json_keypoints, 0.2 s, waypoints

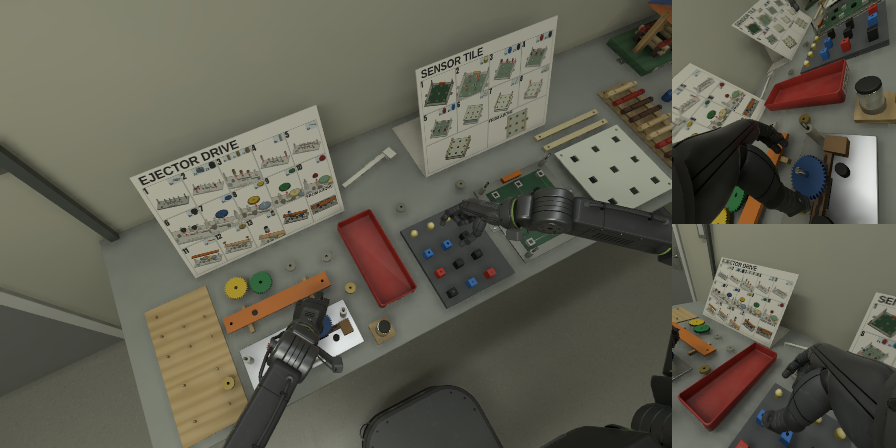R 537 -139 162, -10 49 -86, 98 20 0, 31, tips 13 10 105, 12 70 105, 5 37 62, -8 34 55, -18 33 50. L 501 204 73, 0 0 -100, -79 62 0, 63, tips 12 -1 105, 20 -77 105, 5 -77 105, -8 -34 55, -18 -33 50. Base. Camera 343 233 940, 37 -17 -91, -42 -91 0
{"right": {"points": [548.2, -198.4, 265.7, 511.6, -144.3, 161.8, 561.8, -134.1, 162.1], "thumb": [12.6, 9.5, 104.5], "index": [12.3, 69.7, 105.4], "middle": [5.1, 37.0, 62.5], "ring": [-8.3, 33.6, 55.5], "little": [-18.0, 32.9, 50.2]}, "left": {"points": [500.9, 203.5, 193.1, 468.6, 229.3, 73.1, 533.9, 178.4, 73.2], "thumb": [12.4, -1.4, 104.7], "index": [20.3, -77.0, 105.3], "middle": [5.1, -76.7, 105.5], "ring": [-8.3, -33.7, 55.4], "little": [-17.9, -32.5, 50.3]}, "base": [0.0, 0.0, 0.000]}

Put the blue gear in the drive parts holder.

{"right": {"points": [548.1, -198.0, 265.8, 511.3, -144.1, 161.9, 562.1, -133.7, 162.2], "thumb": [12.5, 9.5, 104.5], "index": [12.4, 69.5, 105.4], "middle": [5.1, 37.0, 61.8], "ring": [-8.3, 33.6, 55.4], "little": [-17.8, 32.9, 50.3]}, "left": {"points": [499.3, 202.0, 189.5, 466.7, 227.4, 69.5, 531.8, 176.5, 69.5], "thumb": [12.5, -1.1, 104.7], "index": [20.3, -77.2, 105.3], "middle": [5.1, -76.9, 105.5], "ring": [-8.3, -33.7, 55.6], "little": [-17.5, -32.5, 50.0]}, "base": [0.0, -0.1, 0.000]}
